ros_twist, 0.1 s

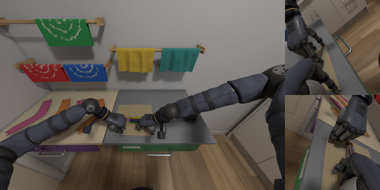R 424 -17 814, 1 1 -100, 34 94 1, 39, tips 15 9 124, 15 84 126, 7 43 74, -10 41 66, -22 39 59. L 421 124 815, 0 -2 -100, 0 100 -2, 0, tips 14 -39 125, 16 -52 126, 7 -45 63, -10 -43 56, -22 -41 51. Base. Head 0 39. Camera 135 0 1316, 78 0 -63, 0 -100 0

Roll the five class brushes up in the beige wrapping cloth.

right_twist: {linear: {x: 0.000, y: 0.000, z: 0.000}, angular: {x: 0.00, y: 0.00, z: 0.00}}
right_gripper: {position: 0.020}
right_thumb: {thumb_x: 0.000, thumb_y: 0.021, thumb_z: 0.000}
right_index: {index_x: 0.000, index_y: -0.028, index_z: 0.000}
right_middle: {middle_x: 0.000, middle_y: 0.000, middle_z: 0.000}
right_ring: {ring_x: 0.000, ring_y: 0.000, ring_z: 0.000}
right_little: {little_x: 0.000, little_y: 0.000, little_z: 0.000}
left_twist: {linear: {x: 0.000, y: 0.000, z: 0.000}, angular: {x: 0.00, y: 0.00, z: 0.00}}
left_gripper: {position: 0.000}
left_thumb: {thumb_x: 0.000, thumb_y: 0.000, thumb_z: 0.000}
left_index: {index_x: 0.000, index_y: 0.000, index_z: 0.000}
left_middle: {middle_x: 0.000, middle_y: 0.000, middle_z: 0.000}
left_ring: {ring_x: 0.000, ring_y: 0.000, ring_z: 0.000}
left_little: {little_x: 0.000, little_y: 0.000, little_z: 0.000}
cmd_vel: {linear: {x: 0.000, y: 0.000}, angular: {z: 0.00}}
head: {pan: 0.00, tilt: 0.00}
